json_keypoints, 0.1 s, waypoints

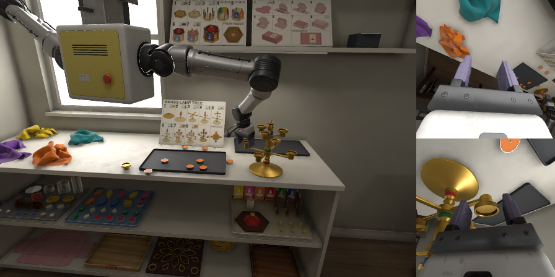R 337 -515 131, 23 -13 -96, 50 86 0, 62. L 290 460 382, 0 0 -100, 60 -80 0, 52. Base. Camera -802 -692 570, 89 30 -35, 32 -95 1
{"right": {"points": [309.8, -499.2, 247.2, 316.5, -550.6, 131.4, 357.8, -479.7, 131.5]}, "left": {"points": [289.2, 459.6, 501.6, 311.4, 431.0, 381.6, 267.7, 488.7, 381.6]}, "base": [0.0, 0.0, 0.000]}

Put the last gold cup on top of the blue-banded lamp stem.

{"right": {"points": [309.9, -498.6, 249.2, 316.6, -549.9, 133.4, 357.9, -479.0, 133.5]}, "left": {"points": [288.9, 459.8, 500.9, 311.2, 431.2, 380.9, 267.5, 488.8, 380.9]}, "base": [0.1, -0.2, -0.001]}
